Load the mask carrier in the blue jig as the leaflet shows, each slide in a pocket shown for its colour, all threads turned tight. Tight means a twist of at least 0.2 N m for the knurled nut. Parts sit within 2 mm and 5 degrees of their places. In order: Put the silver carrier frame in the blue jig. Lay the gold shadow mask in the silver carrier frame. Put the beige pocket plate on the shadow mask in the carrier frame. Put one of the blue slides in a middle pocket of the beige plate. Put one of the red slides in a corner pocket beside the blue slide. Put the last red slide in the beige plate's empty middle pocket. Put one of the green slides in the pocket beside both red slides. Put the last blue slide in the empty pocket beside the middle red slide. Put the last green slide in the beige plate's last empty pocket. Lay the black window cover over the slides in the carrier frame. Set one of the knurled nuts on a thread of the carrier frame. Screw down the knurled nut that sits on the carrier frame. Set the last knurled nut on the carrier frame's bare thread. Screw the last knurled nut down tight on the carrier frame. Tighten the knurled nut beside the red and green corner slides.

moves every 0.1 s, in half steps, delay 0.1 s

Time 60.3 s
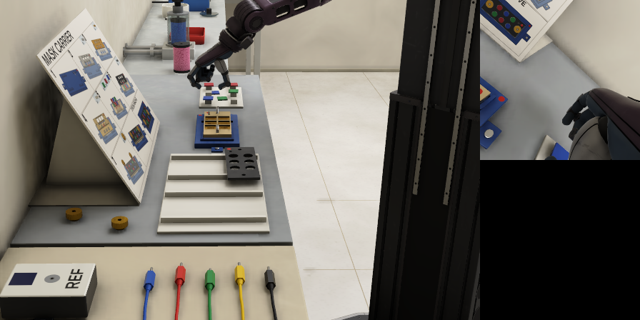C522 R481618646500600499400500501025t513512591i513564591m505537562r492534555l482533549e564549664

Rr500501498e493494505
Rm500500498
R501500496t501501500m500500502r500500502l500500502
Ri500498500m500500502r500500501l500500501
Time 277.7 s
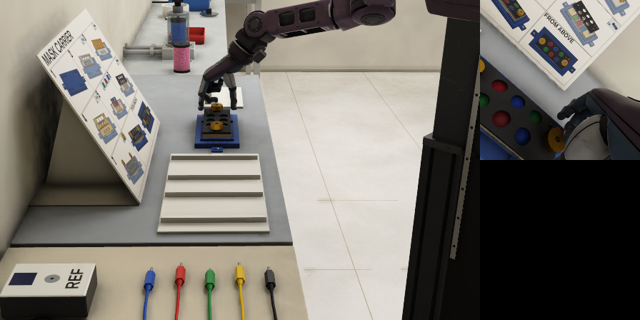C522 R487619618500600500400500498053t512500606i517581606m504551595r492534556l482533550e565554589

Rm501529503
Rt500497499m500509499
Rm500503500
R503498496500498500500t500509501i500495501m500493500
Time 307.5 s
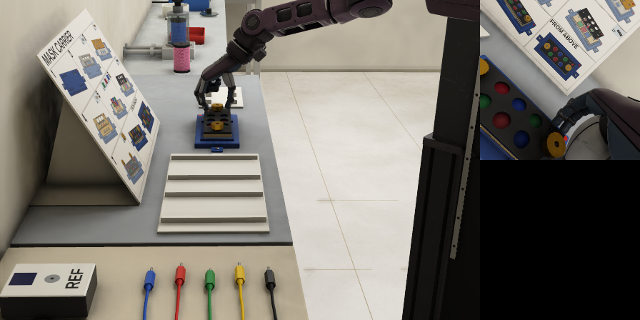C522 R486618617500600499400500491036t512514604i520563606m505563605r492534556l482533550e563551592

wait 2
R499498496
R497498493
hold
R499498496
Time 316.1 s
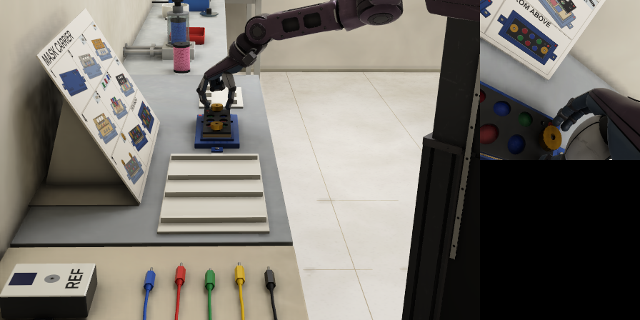C522 R487618619500600501404500527036t513516605i520563605m505566605r492534553l482533547e568554589

Rr500500502
Rl500500501
R499494496
R497478491
R499466482500494500500l500500501
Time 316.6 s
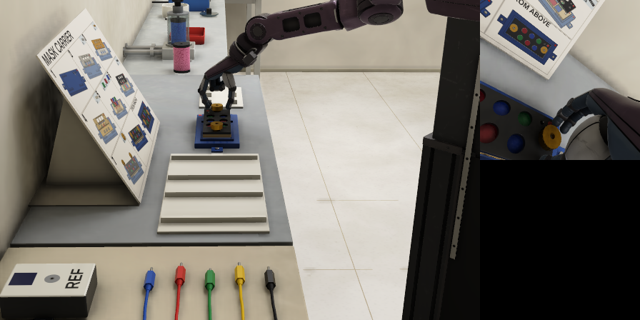C522 R487618619500600501404500527034t513516605i520563605m505563605r492534555l482532549e568554589

R501472464498476500500e510496502
R499484447498456500500e506498501
R500494435500444500500e499506496
R499498429500438500500e495508495
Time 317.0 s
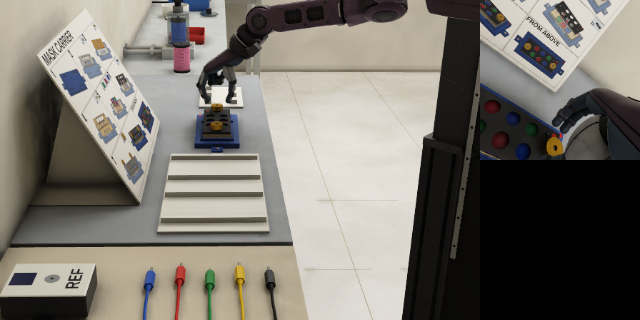C522 R487613613500600500401500511034t513516605i520563605m505563605r492534555l482532550e571552589

R499498427498436500500e490506498
R499498427498436500500
R501498429500438500500
R500500431500440500500
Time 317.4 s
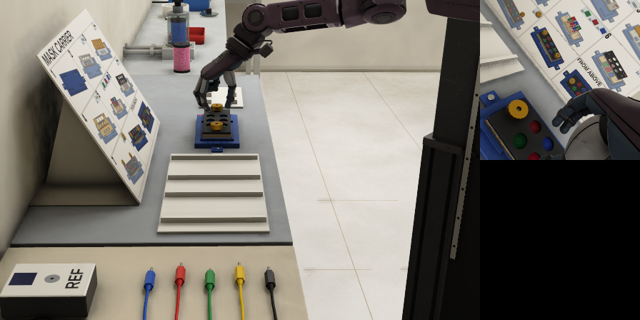C522 R487613599500600500405500468034t513516605i520563605m505563605r492534555l482532550e569553589

R501506441498450500500
R500514455498462500500
R500522476500480500500
R500524490
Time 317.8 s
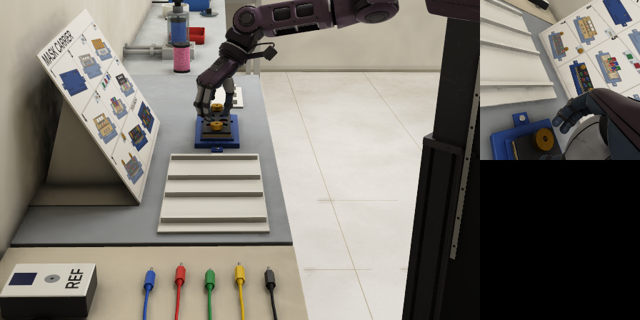C522 R487614587500600499423500437034t513516605i520563605m505563605r492534555l482532550e565553590

R501514496
hold
hold
R500500498
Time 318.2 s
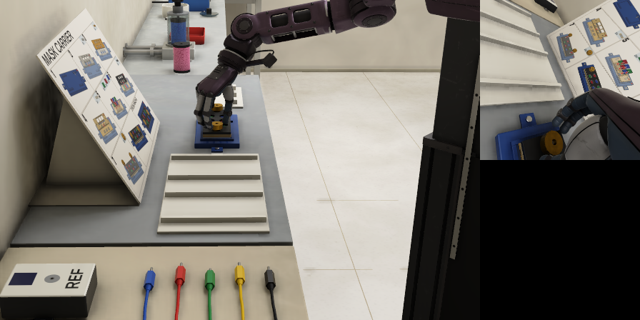C522 R487618586500600500425500434034t513516605i520563605m505563605r492534555l482532550e564555589

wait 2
R498502500
R498504500t500505500i500496500m500495500
hold
R500502498t500505500i500495500m500495500
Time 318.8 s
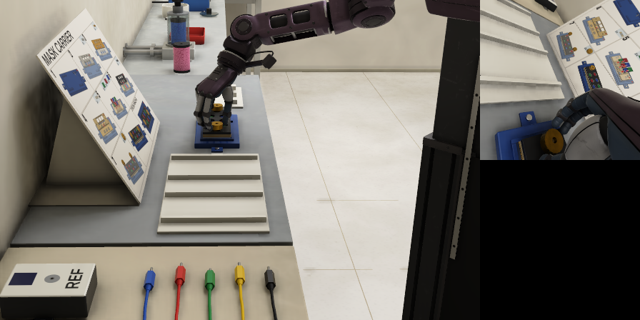C522 R487618586500600499424500435030t513518605i520561605m505561605r492534555l482532550e564555588

Rt500505500i500496500m500495500
Rt500505500i500496500m500495500
Rt500500499i500495500m500495500
Rt500501500i500499500m500499500
Rt501515495i499494498m500494497r500500499l501501499
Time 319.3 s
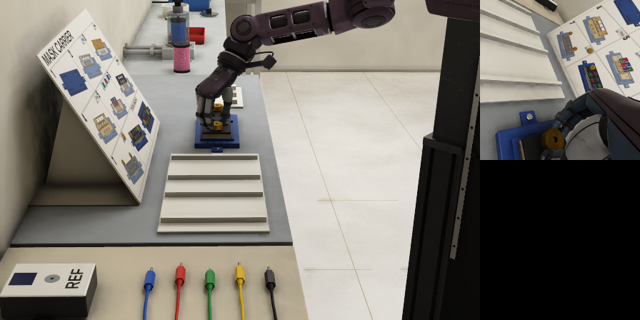C522 R487619586500600500424500435022t513521605i520556606m505555606r492534555l482532550e564555588

Rt503529490i498489496m499489495r500500497l501500498
Rt504536483i498484494m499485492
R501498496500502500500t504534484l501500498
R499498496500514500500i498483494m500485493r500500498l501500498
R499496496500528500500r500500498
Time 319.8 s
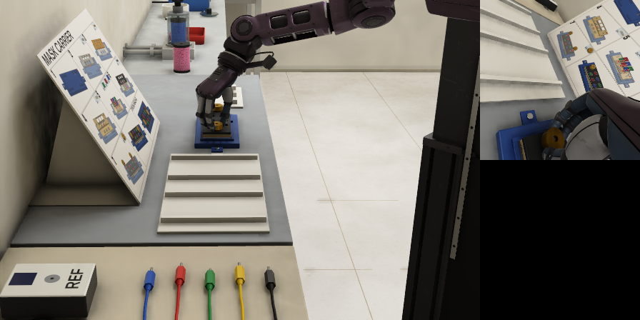C522 R487619586500600499424500435017t513525604i520555605m504554604r492534553l482533548e564555588

R499496496500536500500r500500498l500500498
R499498496500538500500r500500498l500500498
R498498498500536500500t505525490i497488496m500488495r500500498
R498498498500534500500t507527489i497487495m500487494r500500498l500500498
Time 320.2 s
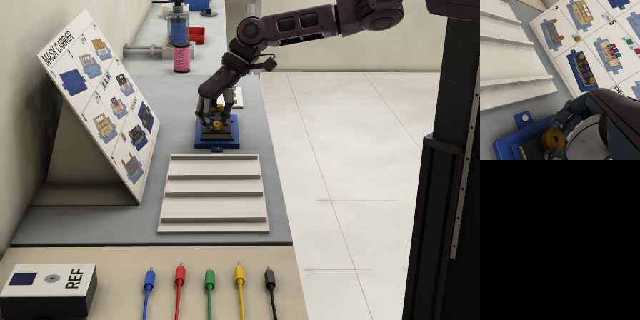C522 R487619586500600499412500453017t510525604i521554605m505554605r492534551l482533546e568556587

Rt508530487i497486495m500485493r500501498l500501498
R498498498502508500500t509533484i497484494m499484492
Rt510533484
Rr500501499l500501499
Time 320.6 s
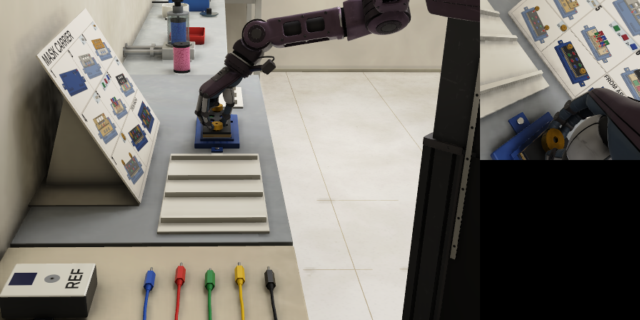C522 R487619586500600499406500467017t509525604i521554605m505554605r492534548l482534544e571557585

hold
R498498498500508500500
R498498498500518500500
R498498498500524500500t510533484i496483493m501486493r499501499l500501500
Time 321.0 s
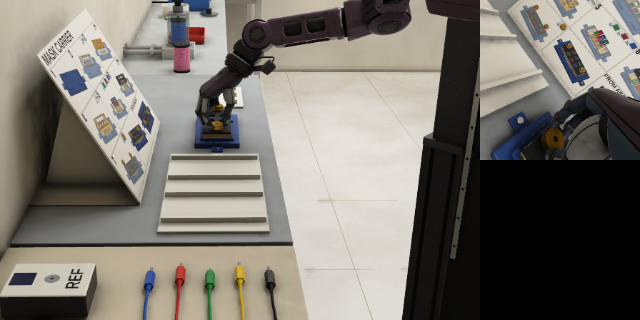C522 R487619586500600500405500469016t510525604i522554605m503552604r492535547l482534543e571558585

R498498498500526500500
R498498498500522500500
Rt512533484i495483493
hold
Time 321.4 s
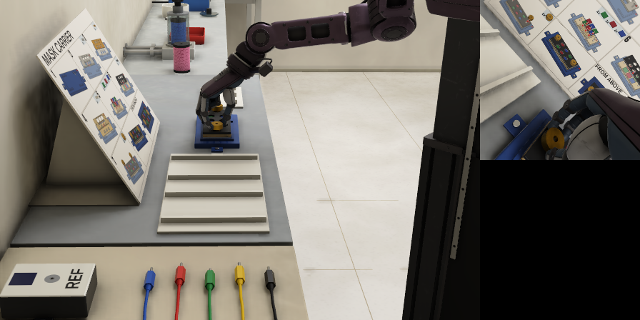C522 R487619586500600499401500484015t509525604i523553605m503552604r491536547l482535543e573560582

hold
R498496498502512500500
R498496498502522500500t512533483i495482492
R498498498500518500500
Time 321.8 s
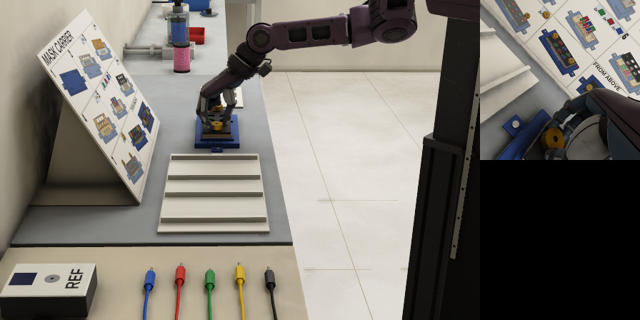C522 R487619586500600499401500488015t510525604i522554605m503552604r491536547l482535543e574561581

R498498498500508500500
R498498498
hold
Rt513533483i495480492
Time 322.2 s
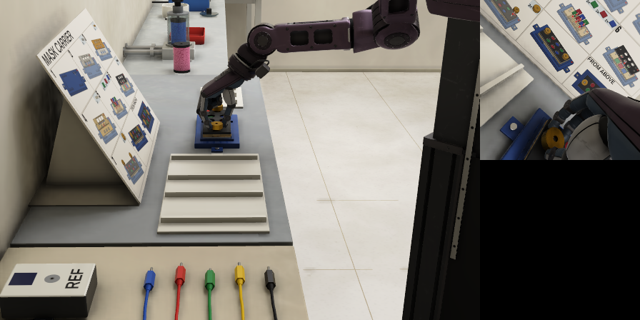C522 R487619586500600499400500496015t510525604i522554605m503552604r491536547l482535543e575563579

R498498498500504500500
R498498498500512500500
R499498496500514500500
Ri498480492m501491496
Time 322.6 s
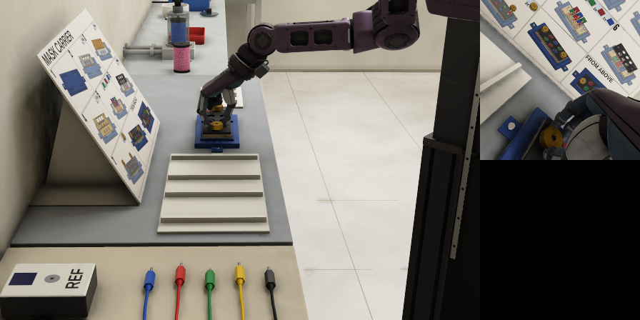C522 R487619587500600499400500500015t512525604i519555605m503550603r491536547l482535543e575564578

hold
R499498492500502500500
Ri496479491
hold
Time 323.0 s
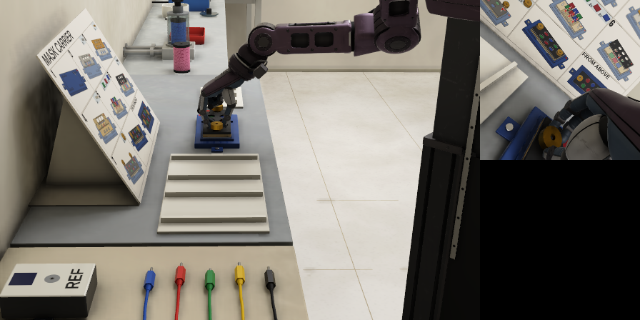C522 R487619587500600500400500503015t512525604i521555605m504550604r491536547l482535543e575565577

R501498496
R501498496500500500500t510533483i500480492
Rt508532484i502481493m501495498
Ri502480492m501501501
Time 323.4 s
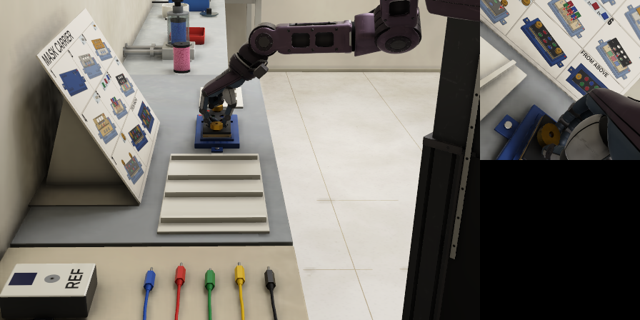C522 R487619588500600500400500504010t515527604i515556605m504544601r491536547l482535543e576565577

Rt506531484i501478491
Rt504521491i500485495
R496498487t501505498i499496499m500499499
Rt500498500i498501500m500501499
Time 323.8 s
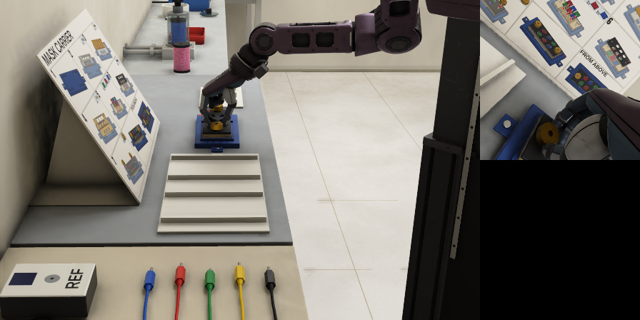C522 R487619588500600500400500504011t515527604i519557605m505545602r491536547l482535543e576565577

Rt500497500i499504500m500503500
Rt500493500i499507500m500510501r500500501l500500501
Rt500490500i500510500m500518503r500499503l500499503
Rt499492500i502504500m500520504r501497504l501497503
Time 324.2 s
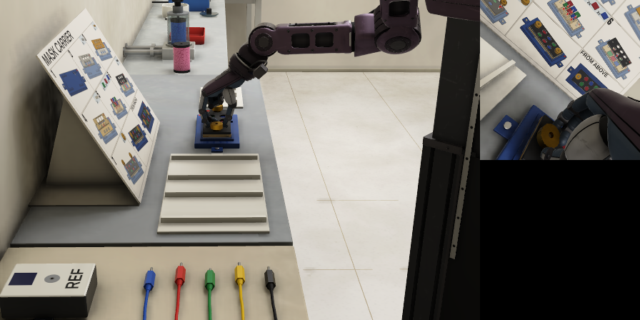C522 R487619588500600500400500504018t514522604i517560605m505546601r491536547l481535543e575565577

Rt499496501i503499500m500515503r500499505l500499503
Rm500504502r500500503l501498503
Rt499501500m501498500r500500502
Rt499501500r500500502l501499502
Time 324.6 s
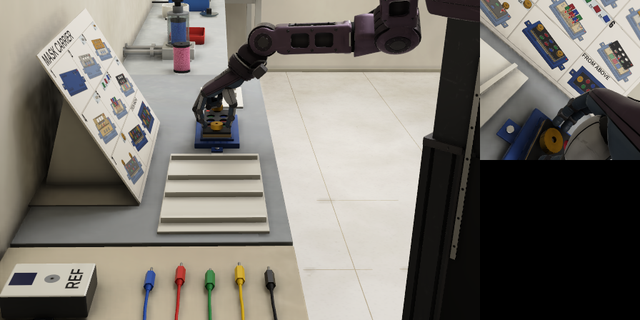C522 R487618587500600500400500504037t514515605i520564605m505566605r491534552l482533547e575565576

hold
Rr500500502l500500501
Rl500500501
R501500496500492500500
R499500494500482498500r500500501
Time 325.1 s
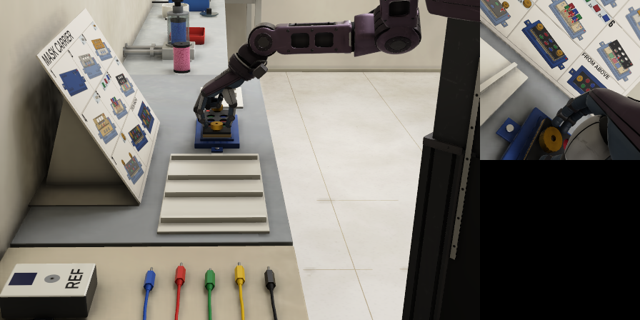C522 R487618587500600500400500504034t513516605i520563605m506563605r492534554l482532549e575565577

R499498494500470498500l500501501
R501498494500462500500
R501498496500458500500
R500498498500458500500
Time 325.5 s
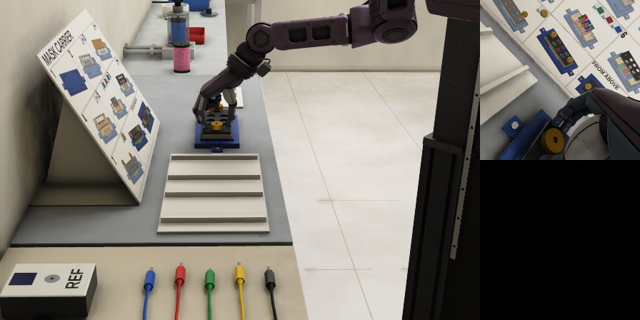C522 R487618586501600500401501485034t513516605i520563605m506563605r492534555l482533550e574560582

R500498498500464500500
R501498496500474502500
R501500496500486502500
hold
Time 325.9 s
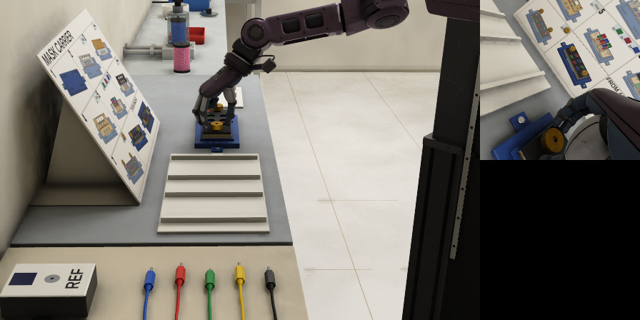C522 R487618586500600500408500461034t513516605i520563605m506563605r492534555l482533550e570555588

hold
R498498498500500498500
Rt500505500i500495500m500496501
hold
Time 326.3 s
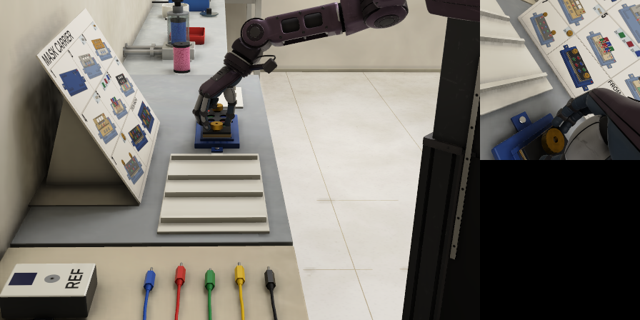C522 R487618586500600499409500459034t513516605i520563605m506563605r492534555l482533550e570555588

Rt500505500i500495500m500495500
R501500496t500505500i500495500m500494500
Rt500505500i500495500m500494500
Rt500505500i500495500m500495500
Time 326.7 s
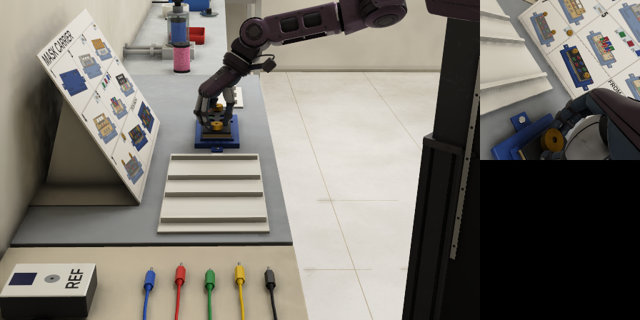C522 R487618586501600500409500459024t513521605i520557605m506557605r492534555l482533550e569555588

Rt500506498i500497499m499497498
Rt501517494i499492497m499493496r500500498l501500498
Rt503527489i498488495m499488494
Rt503528488i498486495m500487494r500500497
R500498498500502500500l500500498
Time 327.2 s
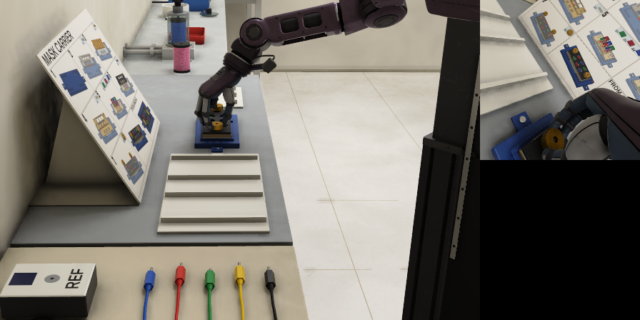C522 R487619586501600499409500459018t513524604i520555605m505554605r492534554l482533549e569555588

R498498498502512500500t503527489i498485495r500500498
R499498496502522500500r500500498l500500498
R501498496500528500500t502527489i497486495r500500498l501500498
R500498498500530500500
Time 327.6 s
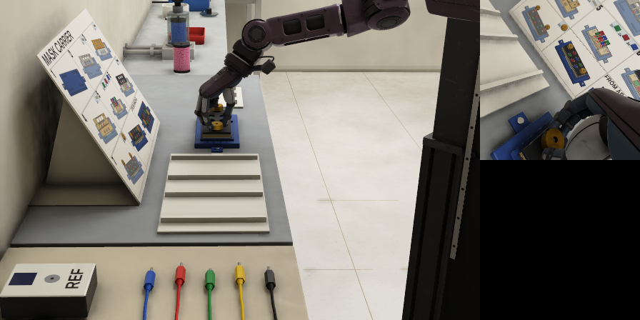C522 R487619586500600500405500469018t512524604i521554605m506555605r492534551l482533546e571556587

R500498498500530500500r500500498l500501498
R500498498500528500500
R500498498500518500500t507527489m498486494r500501498l500500498
hold
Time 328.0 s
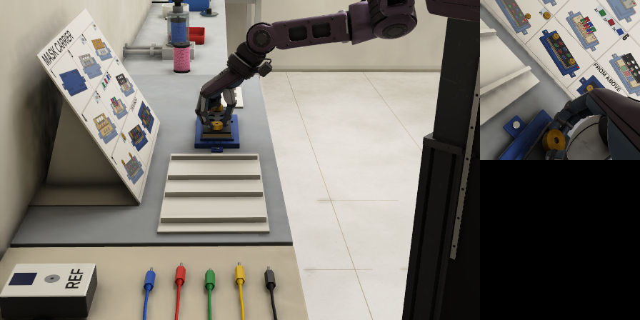C522 R487619586501600499401500488017t508524604i520553605m506555605r492534549l482534544e574559583

Rt510527489m499485494l500501499
hold
Rt511527489m500486494r500501499
hold
R498498498502504500500
R498498498502516500500
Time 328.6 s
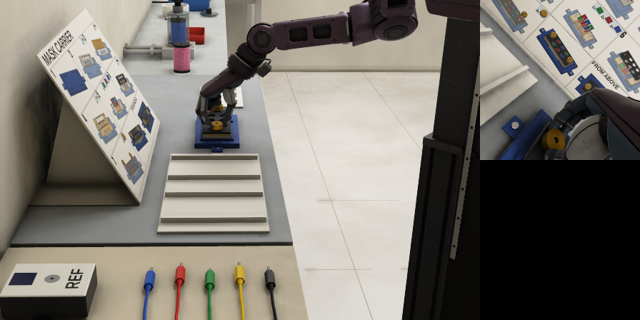C522 R487619586500600499401500489017t510524604i521554605m505555605r492535548l482535543e574560582

R500498498500528500500
R500498498500524500500
hold
hold
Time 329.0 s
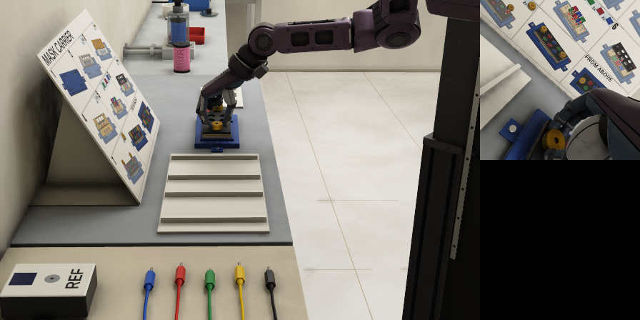C522 R487618586500600500400500502017t510524604i521553605m505555605r492535548l482535543e575563578

Rt511527488i497487495r499501499
hold
R500498498500506500500
R500498498500516500500
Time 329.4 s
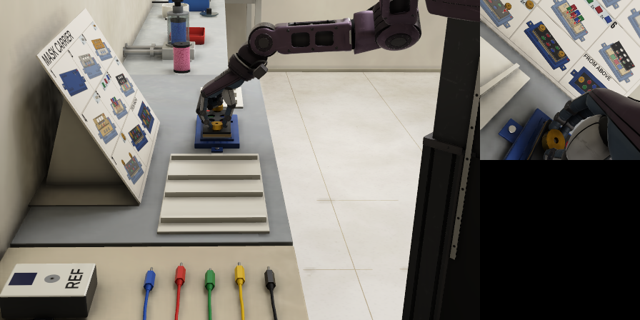C522 R487618586500600500400500503017t511524604i520554605m505555605r491536547l482535543e575563578

R500498498500518500500
hold
hold
hold
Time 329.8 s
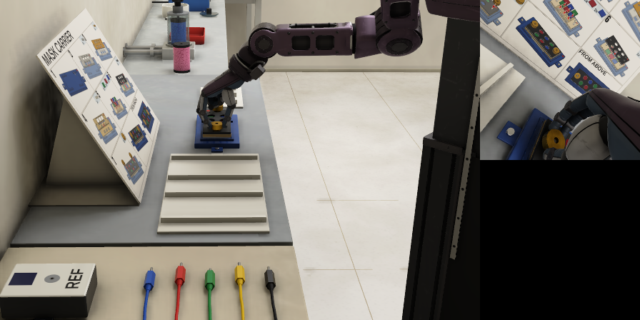C522 R487618586500600500401500511017t512524604i520554605m505555605r491536547l482535543e576566575

R500498498500510500500
R500498498500516500500
R500498498502514500500
hold
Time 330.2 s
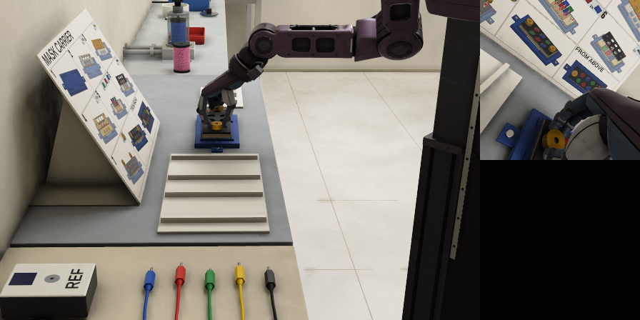C522 R487618586500600499402500517017t511524604i520554605m505555605r491536547l482535543e576567574

hold
hold
R500498500500508500500
R500498498500516500500t511528488i497486495
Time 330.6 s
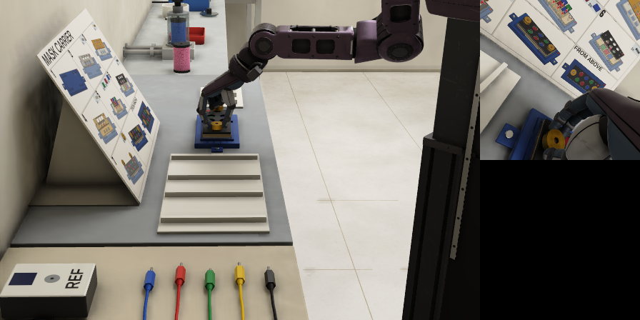C522 R487618586500600500402500519017t512524604i520554605m505555605r491536547l482535543e576568573

hold
hold
hold
hold
Rt509521492i498489496m499489495
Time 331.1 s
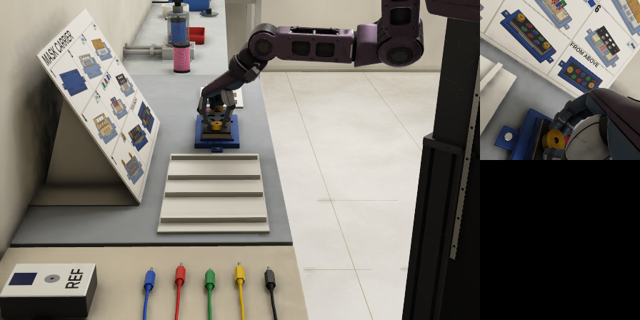C522 R487618586500600500403500525018t511524604i521554605m505555605r491536547l482535543e576569570

Rt503507498i499496499m500496499
Rt500499500i500501500m500501500
Rt500497500i500503500m500503500
Rt501495500i500505500m500505500
Rt502492500i499508500m500508500r500499503l500499501
R500500498t501494500i499507500m500505500l500498504
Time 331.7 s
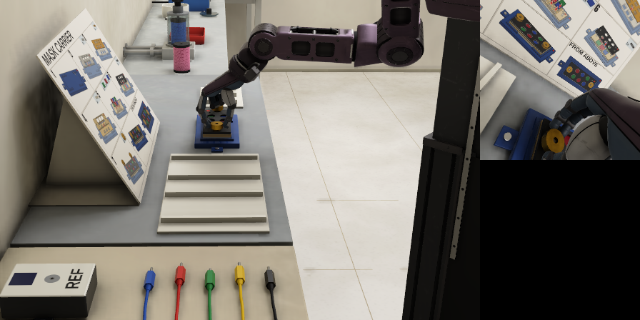C522 R487618586500600500403500525026t511520604i521558605m505559605r491536547l482535543e576570570

Rt501497500i499503500m500502500r500498506l500499503
Rr500500504
Rl501500501
Rr500500502l501500501
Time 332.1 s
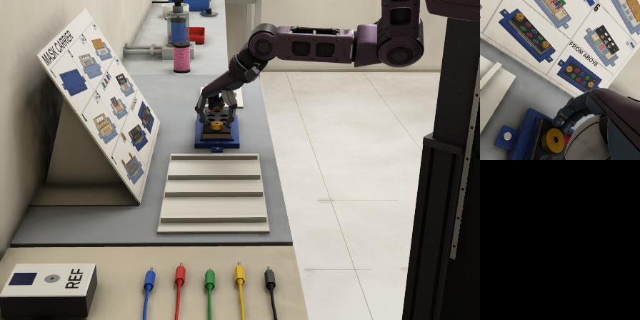C522 R487618586500600500403500526035t513515604i520562605m505563605r491535553l482534546e576570570

Rl500500501
Rl500500501
Rr500500501l500500501
Rr500500501l500500501e493514480
R498498498l500500501e485536448
Rl500500501e474550422
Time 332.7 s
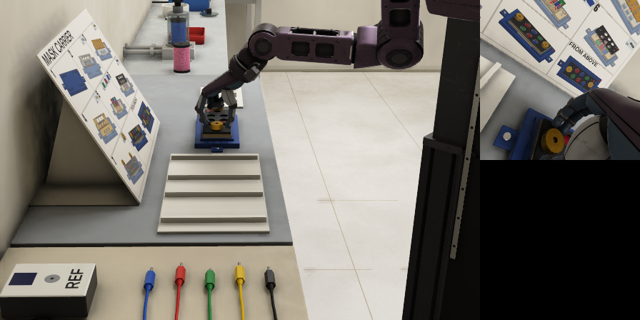C522 R487618586500600500403500525034t513515604i520562605m505563605r491534555l481533548e575570569

Rr500499501e465548414
Rl501500501e457542413
Re448536415
Re440530418
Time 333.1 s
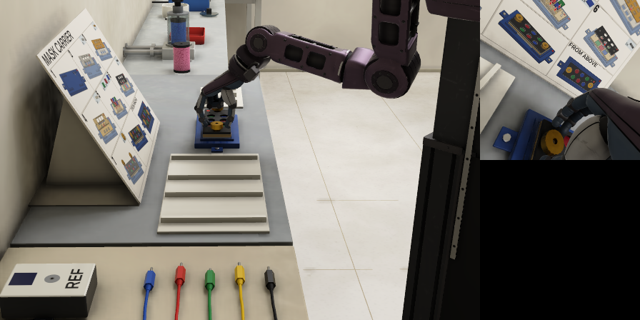C522 R487618586500600499403500525034t513515604i520562605m505563605r491534556l482533549e569580553

Re433520421
Rl500499501e427512424
Re421504431
R500492498t500491501i500510501m500510500e434500449
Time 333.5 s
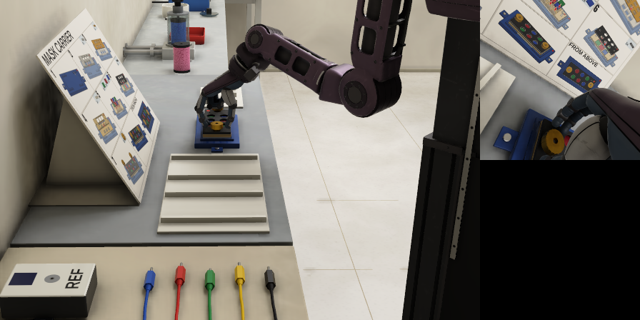C522 R487618586500600499403500525034t513515604i520562605m505563605r491533556l482533550e556584536

R500474498t500488501i500513501m500513500e471498482
R504456499504500503500t500489500i500511500e510500510
R514446501506500513500e536502513
R523444498506500523500e538504495
